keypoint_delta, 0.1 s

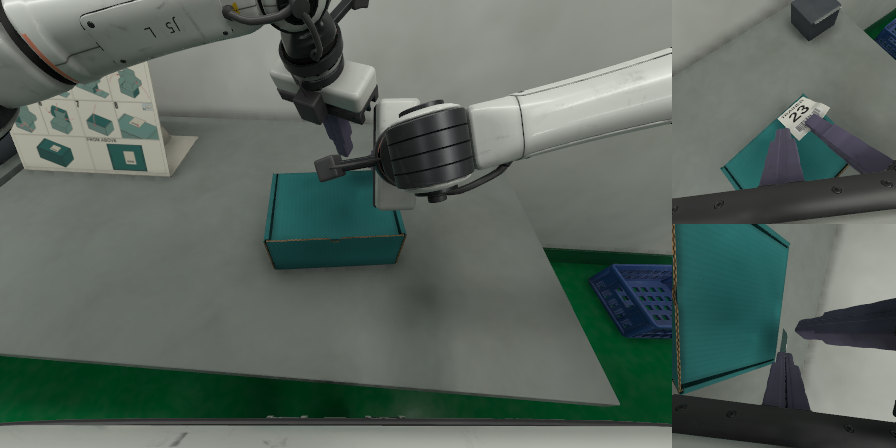R 70 299 380, -3 64 77, -2 -77 64, 0. L 15 279 395, 22 91 36, 85 0 -52, 0. Base. Head 0 52. Camera 484, 0 78 62, 100 0 0

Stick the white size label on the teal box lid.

R453496465495500500494500500 L500500500500499500500499500 B500500500
